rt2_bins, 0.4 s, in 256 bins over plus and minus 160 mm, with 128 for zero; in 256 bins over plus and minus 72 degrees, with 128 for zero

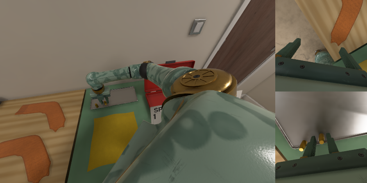R 513 -258 830, -1 0 -100, -70 -71 1, 29. L 455 260 949, 26 0 -97, 0 -100 0, 110. Base. Head -57 48. Camera 114 -66 1359, 36 -56 -74, -84 -54 0

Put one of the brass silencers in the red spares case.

0 127 128 128 128 127 128 255 128 128 128 128 128 128 0 128 128 128 128 128
